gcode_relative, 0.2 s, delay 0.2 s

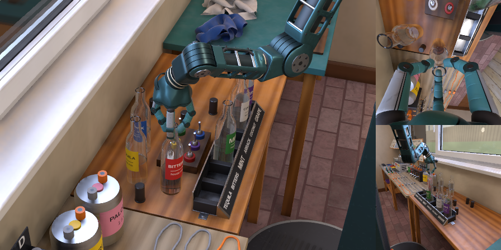R 372 329 229, 0 0 -100, -99 13 0, 21, tips 0 -18 152, 18 10 152, -15 9 152. Base. Camera -208 1405 1174, 36 -71 -60, -88 -46 3

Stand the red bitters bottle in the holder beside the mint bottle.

G91 G1 X-12.5 Y-15.6 Z17.5 A-0.1 B0.2 C5.7 S5.5
M100 (thumb) 0.0 1.0 -1.0
M100 (index) -1.1 -1.0 -1.5
M100 (middle) 1.5 -1.0 -2.0
